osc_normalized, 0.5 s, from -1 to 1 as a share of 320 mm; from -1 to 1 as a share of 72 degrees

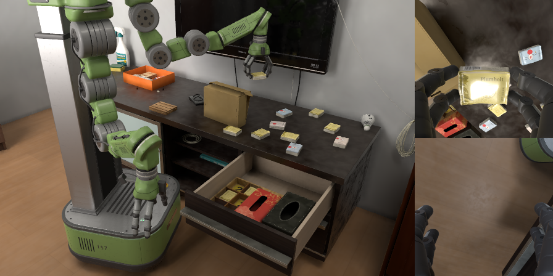R 319 -415 545, 0 0 -100, 0 100 0, 126, tips 18 -74 147, 18 74 147, -18 74 147, -18 -74 147. L 524 452 731, 0 -1 -100, 86 51 -1, 65, tips 18 40 147, 18 -41 147, -18 -41 147, -18 41 147. Base. Camera 687 -1204 1271, -21 86 -47, 97 24 0

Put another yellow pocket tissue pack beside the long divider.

[0.001, -0.001, -0.001, 0.000, 0.000, 0.000, -1.00, 0.000, 0.000, 0.000, 0.000, 0.000, 0.000, 0.000, 0.000, 0.000, 0.000, 0.000, 0.000, 0.194, -0.372, -0.073, 0.011, 0.011, 0.231, 0.01, 0.000, 0.000, 0.000, 0.000, 0.000, 0.000, 0.000, 0.000, 0.000, 0.000, 0.000, 0.000, 0.000, 0.000, 0.000]
